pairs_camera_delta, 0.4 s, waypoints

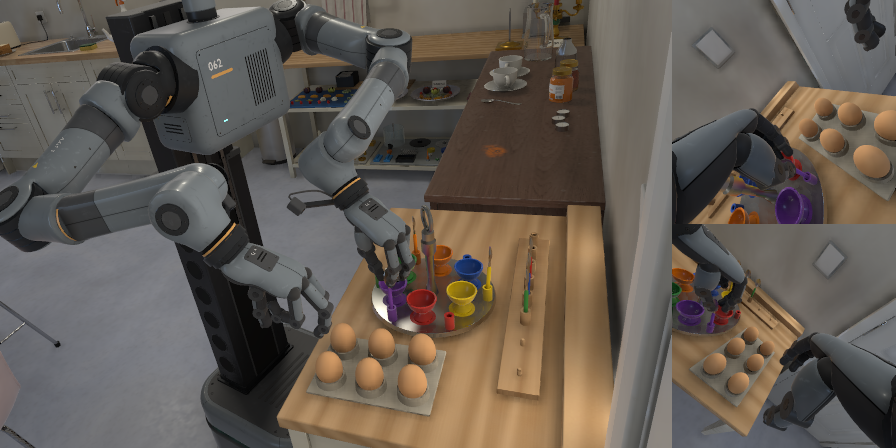R -62 137 763, 14 85 50, 95 2 -30, 67, tips 16 5 123, 27 88 125, 6 89 125, -13 40 66. L 87 87 910, 21 86 47, -73 -18 66, 9, tips 17 -34 123, 25 -59 125, 6 -59 124, -13 -42 57. Base. Camera 655, -14 -85 -50

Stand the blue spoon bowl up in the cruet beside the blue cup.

R: position x=+0 y=+0 z=+0 grip=-1 thumb thumb_x=+0 thumb_y=+0 thumb_z=+0 index index_x=+0 index_y=+0 index_z=+0 middle middle_x=+0 middle_y=+0 middle_z=+0 ring ring_x=+0 ring_y=+0 ring_z=-1 | L: position x=+0 y=+0 z=+0 grip=+14 thumb thumb_x=+0 thumb_y=+7 thumb_z=+0 index index_x=+1 index_y=-8 index_z=+0 middle middle_x=+0 middle_y=-7 middle_z=+0 ring ring_x=+0 ring_y=+1 ring_z=+8 | base forward=+0 left=+0 turn_left=+0.0
